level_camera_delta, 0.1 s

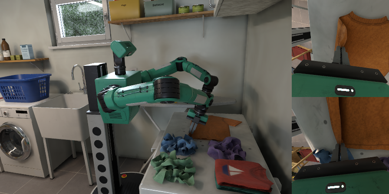R 233 513 1069, -32 94 11, 89 34 -29, 4. L 342 461 1316, -34 93 11, 89 36 -29, 2. Base. Camera 551, -2 26 97, 100 6 0

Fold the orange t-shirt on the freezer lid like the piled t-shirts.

R506503498502500507501 L522508493502500505498 B500500500
